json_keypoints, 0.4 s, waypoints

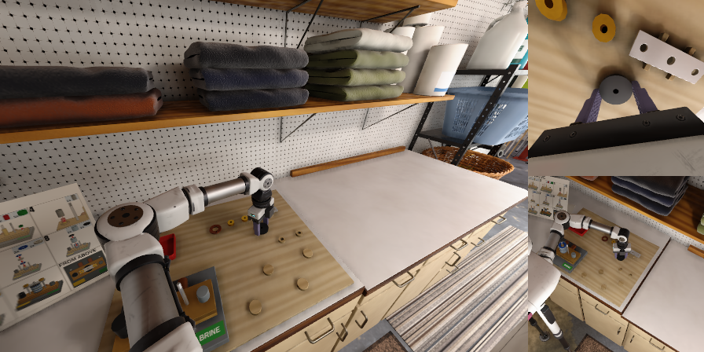R 717 -220 25, 0 0 -100, 58 -81 0, 54. Base. Camera 253 -35 556, 79 -33 -51, -39 -92 0
{"arm": {"points": [716.8, -220.1, 145.0, 694.9, -190.1, 25.1, 738.2, -250.2, 25.0]}, "base": [0.0, 0.0, 0.000]}

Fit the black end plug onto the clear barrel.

{"arm": {"points": [706.3, -203.4, 179.9, 689.0, -179.1, 59.8, 724.2, -228.0, 60.0]}, "base": [-0.4, 0.1, 0.000]}
